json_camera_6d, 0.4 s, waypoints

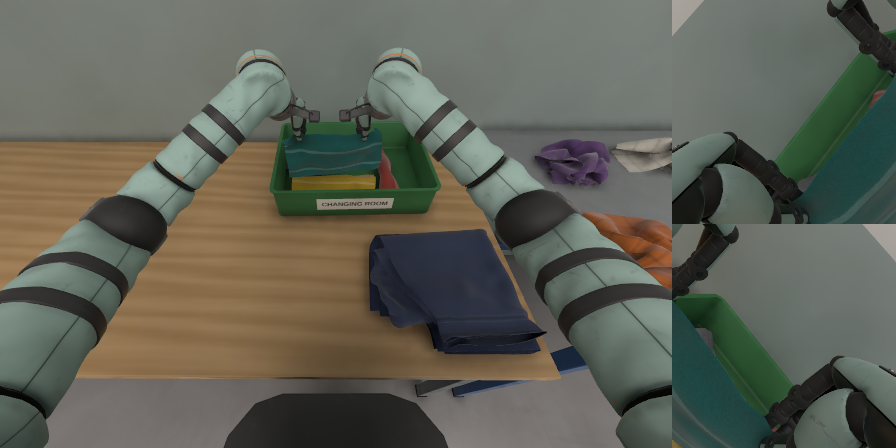R 62 -212 594, -2 51 86, -14 -85 50, 1, tips 11 29 105, 20 42 105, 3 43 107. L -84 -210 595, 2 51 86, -13 86 -50, 0, tips 13 -32 105, 19 -43 106, 4 -44 105. Base. Head 0 43. Camera 541, 0 -62 -79
{"right": {"position": [0.062, -0.212, 0.594], "rotation": [-0.989, 0.117, -0.086, -0.144, -0.854, 0.499], "gripper": 0.001, "thumb": [0.011, 0.029, 0.105], "index": [0.020, 0.042, 0.105], "middle": [0.003, 0.043, 0.107]}, "left": {"position": [-0.084, -0.210, 0.595], "rotation": [0.991, 0.103, -0.084, -0.131, 0.855, -0.501], "gripper": 0.000, "thumb": [0.013, -0.032, 0.105], "index": [0.019, -0.043, 0.106], "middle": [0.004, -0.044, 0.105]}, "base": [0.000, 0.000, 0.000], "head": [-0.001, 0.752]}

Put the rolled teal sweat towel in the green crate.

{"right": {"position": [0.062, -0.168, 0.650], "rotation": [-0.989, 0.115, -0.089, -0.146, -0.788, 0.598], "gripper": 0.000, "thumb": [0.014, 0.048, 0.098], "index": [0.017, 0.031, 0.101], "middle": [0.004, 0.035, 0.103]}, "left": {"position": [-0.084, -0.166, 0.650], "rotation": [0.991, 0.103, -0.084, -0.133, 0.790, -0.599], "gripper": 0.000, "thumb": [0.014, -0.050, 0.098], "index": [0.017, -0.032, 0.101], "middle": [0.004, -0.040, 0.103]}, "base": [0.000, 0.000, 0.000], "head": [-0.001, 0.751]}
